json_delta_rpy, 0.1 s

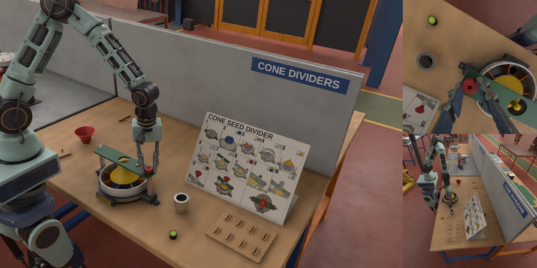R 294 -323 1008, 1 1 -100, -68 73 0, 30. Base. Camera -395 -971 1714, 72 46 -52, 56 -83 5

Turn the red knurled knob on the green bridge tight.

{"arm": {"position": {"x": 0.1, "y": 0.3, "z": 0.0}, "rotation": {"roll": -0.1, "pitch": 0.0, "yaw": -10.9}, "grip": 0.14}}
